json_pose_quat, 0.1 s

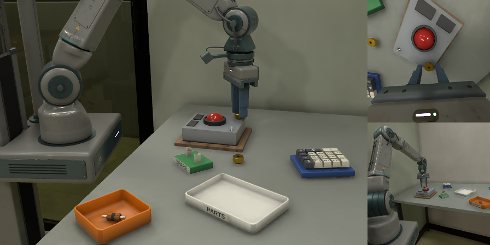R 555 -67 66, 1 0 -100, -37 93 0, 35. Camera 511 -1092 396, -9 94 -33, 100 9 -3
{"arm": {"position": [0.555, -0.067, 0.066], "rotation": [0.003, -0.189, 0.982, 0.000], "gripper": 0.035}}

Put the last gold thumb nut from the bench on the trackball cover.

{"arm": {"position": [0.554, -0.075, 0.085], "rotation": [0.003, -0.251, 0.968, 0.000]}}
